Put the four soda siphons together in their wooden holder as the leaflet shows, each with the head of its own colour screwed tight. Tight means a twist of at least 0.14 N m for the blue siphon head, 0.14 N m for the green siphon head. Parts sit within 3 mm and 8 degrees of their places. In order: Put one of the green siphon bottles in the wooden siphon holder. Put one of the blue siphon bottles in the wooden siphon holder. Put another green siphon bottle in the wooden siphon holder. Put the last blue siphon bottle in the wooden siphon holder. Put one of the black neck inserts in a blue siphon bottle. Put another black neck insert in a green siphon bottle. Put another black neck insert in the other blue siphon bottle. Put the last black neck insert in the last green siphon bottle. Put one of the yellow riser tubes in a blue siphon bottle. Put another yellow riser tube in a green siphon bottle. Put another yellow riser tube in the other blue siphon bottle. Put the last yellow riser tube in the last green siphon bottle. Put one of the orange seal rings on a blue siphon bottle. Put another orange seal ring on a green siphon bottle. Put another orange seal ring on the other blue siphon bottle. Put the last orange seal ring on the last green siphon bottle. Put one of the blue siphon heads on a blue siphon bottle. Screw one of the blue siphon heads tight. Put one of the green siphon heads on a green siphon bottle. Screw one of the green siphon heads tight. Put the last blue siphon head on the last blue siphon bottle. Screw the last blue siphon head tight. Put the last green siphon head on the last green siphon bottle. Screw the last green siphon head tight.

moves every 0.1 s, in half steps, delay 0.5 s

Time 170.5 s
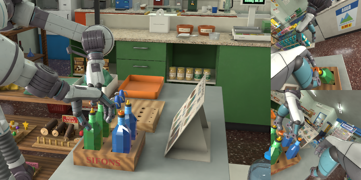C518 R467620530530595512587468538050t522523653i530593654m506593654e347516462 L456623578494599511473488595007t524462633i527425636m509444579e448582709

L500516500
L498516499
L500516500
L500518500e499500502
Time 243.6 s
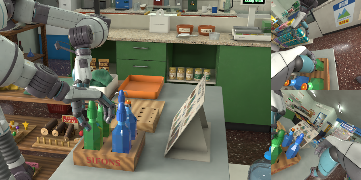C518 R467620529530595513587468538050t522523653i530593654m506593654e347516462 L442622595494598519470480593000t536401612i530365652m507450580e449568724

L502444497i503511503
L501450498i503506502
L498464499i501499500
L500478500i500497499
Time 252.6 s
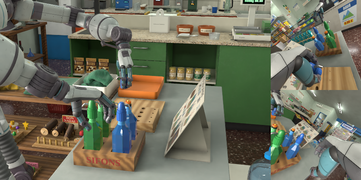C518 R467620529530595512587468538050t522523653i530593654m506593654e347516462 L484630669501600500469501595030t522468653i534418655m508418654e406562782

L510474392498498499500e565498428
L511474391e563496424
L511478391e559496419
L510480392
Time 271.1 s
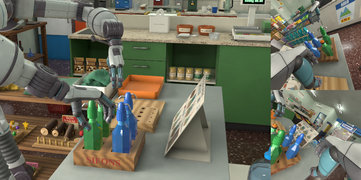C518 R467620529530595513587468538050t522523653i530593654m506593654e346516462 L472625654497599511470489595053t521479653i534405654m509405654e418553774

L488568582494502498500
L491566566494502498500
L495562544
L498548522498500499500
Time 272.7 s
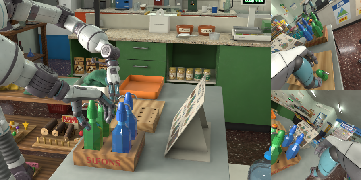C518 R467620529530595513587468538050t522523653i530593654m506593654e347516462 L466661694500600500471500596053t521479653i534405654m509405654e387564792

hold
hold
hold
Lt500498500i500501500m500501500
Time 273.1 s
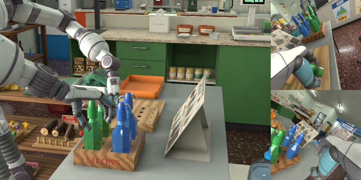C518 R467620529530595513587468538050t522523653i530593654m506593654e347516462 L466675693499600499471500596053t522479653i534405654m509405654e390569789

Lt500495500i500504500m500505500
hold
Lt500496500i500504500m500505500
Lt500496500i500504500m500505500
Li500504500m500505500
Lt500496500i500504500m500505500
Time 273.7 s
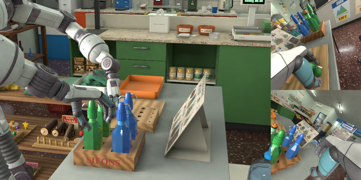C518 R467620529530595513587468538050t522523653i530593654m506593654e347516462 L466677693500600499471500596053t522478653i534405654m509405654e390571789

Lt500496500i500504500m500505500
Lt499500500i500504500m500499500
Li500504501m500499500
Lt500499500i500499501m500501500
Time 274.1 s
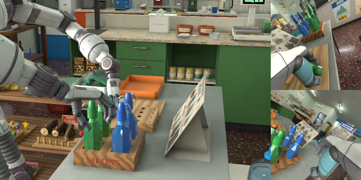C518 R467620529530595513587468538050t522523653i530593654m506593654e347516462 L466677693500600499471500596041t522473653i534410654m509412654e390571789

Lt501486497i499504499m500507498
Lt502477494i499508497m499511496
Lt501482496m499509497
L500496500t501480495i499509497m500511496
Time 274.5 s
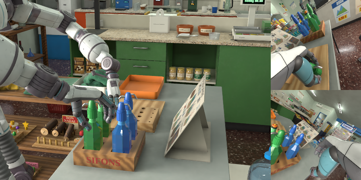C518 R467620529530595513587468538050t522523653i530593654m506593654e347516462 L466676693500600499471500596035t522471653i534415654m509415655e390571789

L500482500t502476493i498511497m500513495
L499462497
L499436483t502475493i498511497m499513496
L498420463e508468505
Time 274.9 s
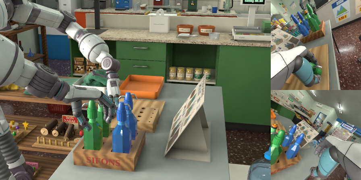C518 R467620529530595513587468538050t522523653i530593654m506593654e347516462 L466677694500600499471500596032t522468653i534416655m509416654e390571789

L498412444t502474492i498512497m500514495e520468499
L495416433500498500500t502470491i498514496m500516494e526474493
L495420426t502467489i498516495m500517493
L494422420t503466488m499518493
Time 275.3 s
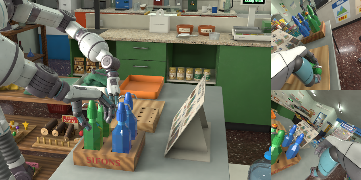C518 R467620529530595513587468538050t522523653i530593654m506593654e347516462 L466673693500600499471501596031t522468653i534417654m509416654e389569790

L495424419499498502500
L495426416
L496430414e557484467
L494434409e561484463
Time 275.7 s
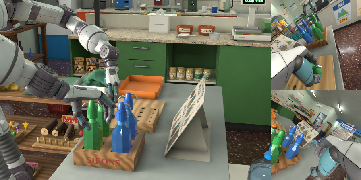C518 R467620529530595513587468538050t522523653i530593654m506593654e347516462 L466656683500600500470500596030t522468653i533417654m509417654e392563790

L494438409500498500500e563488457
L494442406e566492452
L495444404e569492444
L493450400498500499500e570494438
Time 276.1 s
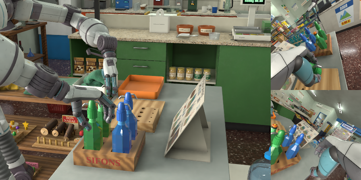C518 R467620529530595512587468538050t522523653i530593654m506593654e347516462 L464640667500600500469500595030t522467653i534417654m509417654e400561786

L492456398498498499500e570496431
L493464396e570498424
L494472394t501467488e570500417
L494482399e563504417
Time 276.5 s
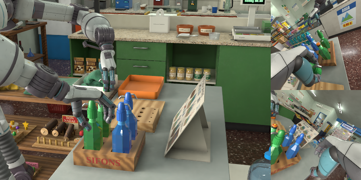C518 R467620529530595512587468538050t522523653i530593654m506593654e347516462 L463627648499600500468500595030t522467653i534417654m509417654e414558777

L493502415498498499500e548514429
L495520437
L497530467
L499526490
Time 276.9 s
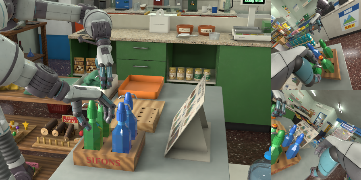C518 R467620529530595512587468538050t522523653i530593654m506593654e347516462 L462617626500600500467500595030t522467653i534417654m509417654e429557763

L499516502
hold
L500500500
hold
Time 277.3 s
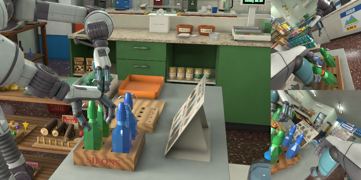C518 R467621529530595513587468538050t522523653i530593654m506593654e347516462 L461617608500600500467500594030t522467653i534417654m509416654e440559747

hold
hold
L499500502501502498500
L496502502500506496500
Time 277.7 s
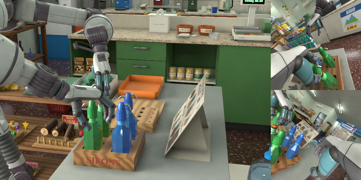C518 R467620530530595512587468538050t522523653i530593654m506593654e347516462 L460621607500600499467501594030t522467653i534417654m509416654e440562746

L496504502500506496500
L496508502
L499510502
L500512500
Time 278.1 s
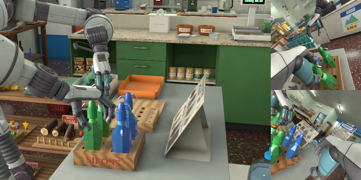C518 R467620529530595513587468538050t522523653i530593654m506593654e347516462 L461621607500600499467501594030t522467653i534417654m509416654e440562746

L500512500
L500512500
L500512500
L500512500
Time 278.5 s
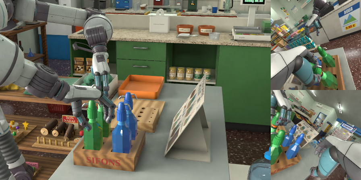C518 R467620529530595513587468538050t522523653i530593654m506593654e347516462 L460622607502600499470501595030t522467653i534417654m509416654e440562746

L500512500
L500510500
L500510500
L500512500
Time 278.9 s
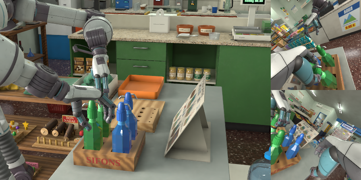C518 R467620529530595513587468538050t522523653i530593654m506593654e347516462 L460624607502600500470501595030t522467653i534417654m509416654e439564746

L500512500
L500512500
L500510500
L500512500
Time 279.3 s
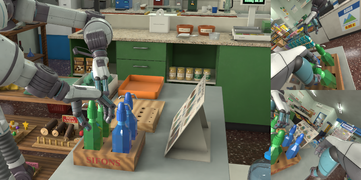C518 R467620529530595513587468538050t522523653i530593654m506593654e347516462 L460627607502600500470501595030t522467653i534417654m509416654e439565746

L500510500
L500500500
hold
hold
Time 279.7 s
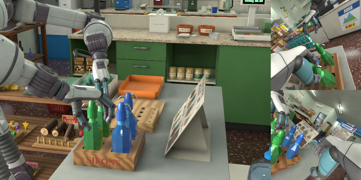C518 R467620529530595513587468538050t522523653i530593654m506593654e347516462 L460629607502600499470501595030t522467653i534417654m509416654e438567746

hold
hold
L500500500t501467489i498516495
L500500500500508500500
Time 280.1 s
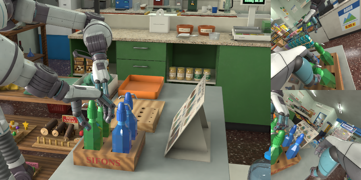C518 R467620529530595512587468538050t522523653i530593654m506593654e347516462 L460630608502600500469501595030t522467653i534417654m508416654e438567746

L500500500500524500500
L500502500500536500500
L500502500500540500500
L502502501499540502500
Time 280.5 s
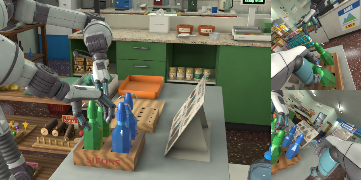C518 R467620529530595513587468538050t522523653i530593654m506593654e347516462 L460630608502600500469501595030t522467653i534417654m508417654e438567746

L502502501499540502500
L500502500500532500500
L500500500500516500500
hold
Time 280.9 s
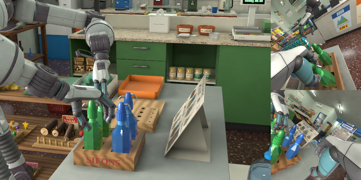C518 R467620529530595513587468538050t522523653i530593654m506593654e347516462 L460630608503600499484501599030t522467653i534417654m508417654e439565746

hold
L500502500t500475493i498512497m500514495
Lt500491498i499504499m500505498
Lt500501500i500499500m500499500
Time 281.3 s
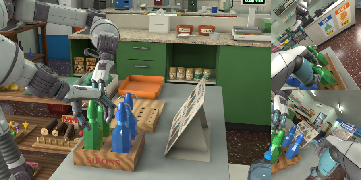C518 R467620529530595512587468538050t522523653i530593654m506593654e347516462 L460630608502600498511502599030t521467653i534417654m508417654e441563744

hold
Li500499500
Lt500500499m500499500
Lt500502500i500497500m500497500
Lt500507500i500493500m500493500
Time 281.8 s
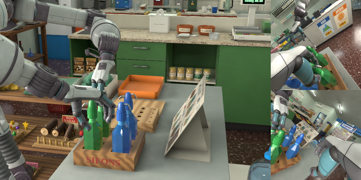C518 R467620529530595513587468538050t522523653i530593654m506593654e347516462 L460630608502600498512502599032t521468653i534417654m509416654e441563744

Lt500511500i500489500m500491499
Lt500507500i500493500m500494500
Li500498500
hold
L500496500
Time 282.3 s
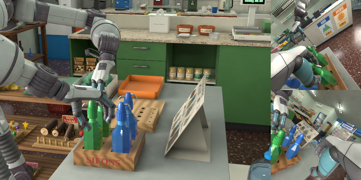C518 R467620529530595513587468538050t522523653i530593654m506593654e347516462 L460630608502600498512502599038t521471653i534413654m509413655e441563744

L500480500
L500458500e506472502
L500440500e509460501
L500432500502500501500e507458500
L499438497503492502500
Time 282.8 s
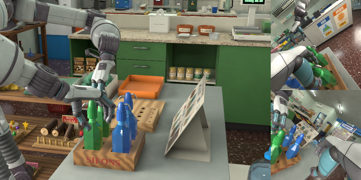C518 R467620529530595513587468538050t522523653i530593654m506593654e347516462 L460630608502600498512502599054t521479653i534405654m509405654e441563744

L499446497508482503500
L496454502514474504500
L493454507517468504500
L478468519517466504500
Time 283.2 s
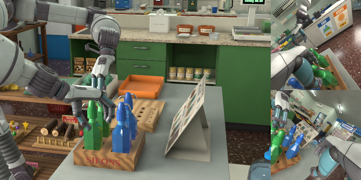C518 R467620529530595513587468538050t522523653i530593654m506593654e347516462 L460623608502600498512502599053t521479653i534406654m509405655e442559744

L467486533517466504500e496456514
L465496539514470504500
L470498536512476503500
L478500524510482504500
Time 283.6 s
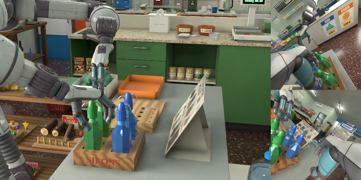C518 R467620529530595513587468538050t522523653i530593654m506593654e347516462 L460611608500600504501496600053t521479653i534406654m509405655e444550743

L487500513506488502500
L494500506
hold
L500500500
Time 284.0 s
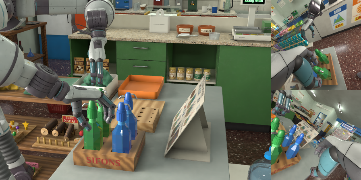C518 R467620529530595513587468538050t522523653i530593654m506593654e347516462 L454607614495599515478484596053t521479653i534406654m509405655e443541745

hold
Lt500492501i496491501m497508500
Lt498486501i496484500m496509502
Lt501472495i496491501m498517494
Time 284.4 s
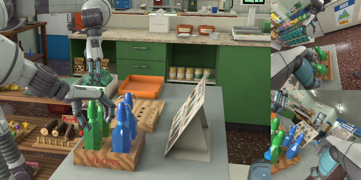C518 R467620529530595513587468538050t522523653i530593654m506593654e347516462 L451607618493598519469480593053t521479653i534406654m509405655e442539747

Lt504465488i498495501m501517493
Lt506466486i499498501m502517493
Lt507470482i500495501m501515492
Lt507473478i500495500m500515490
Lt506478480i500494500m500514490
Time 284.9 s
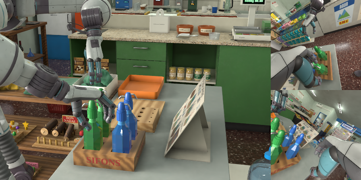C518 R467620529530595513587468538050t522523653i530593654m506593654e347516462 L451607618493598519469480593048t521472654i531397655m506411655e442539747

Lt505483485i500494500m501513489
Lt503487490m500512488
Lt503489493i500495500m500511488
Lt502493492i501494499m500510487
